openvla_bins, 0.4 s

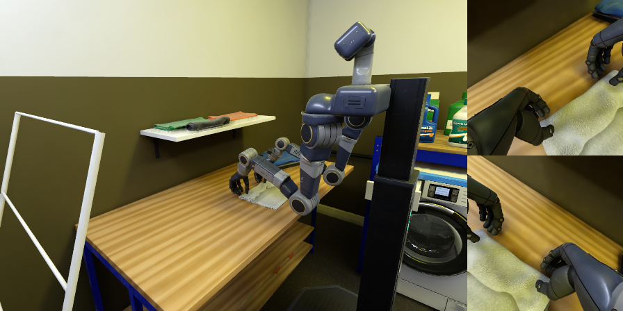R 157 140 1380, -1 100 5, -84 -3 54, 23, tips 15 28 125, 21 66 126, 4 66 126, -12 66 122, -28 68 109. L 52 180 1257, 25 91 33, 68 8 -73, 23, tips 14 -28 124, 21 -66 126, 4 -66 125, -12 -66 122, -28 -69 109. Base. Camera 1354, -3 -96 -28

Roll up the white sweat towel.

128 138 131 126 128 122 61 128 128 128 128 128 128 128 128 128 128 128 128 128 128 128 128 139 131 125 129 124 61 128 128 128 128 128 128 128 128 128 128 128 128 128 128 128 128 128 128
